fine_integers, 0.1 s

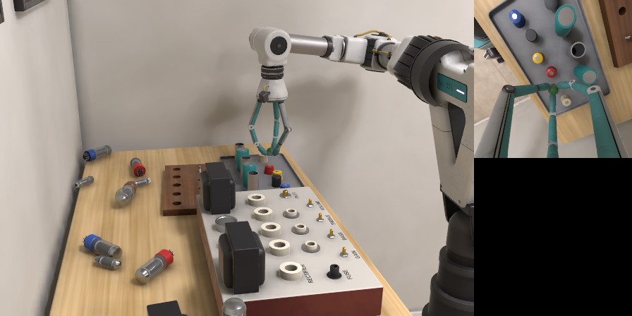R 349 -462 58, 0 0 -100, 58 -82 0, 19, tips 0 -14 198, 14 8 200, -15 8 199. Base. Camera 599 983 570, -10 -93 -34, -99 11 -1
34944,-46235,5778,-29934,-9469,-34,1876,0,-1410,19831,1424,767,19961,-1512,791,19933,0,0,0

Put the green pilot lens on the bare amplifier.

35270,-40540,8837,-27692,-14758,-21,381,0,-537,19541,-150,21,19431,27,-37,19364,-2,-3,-2
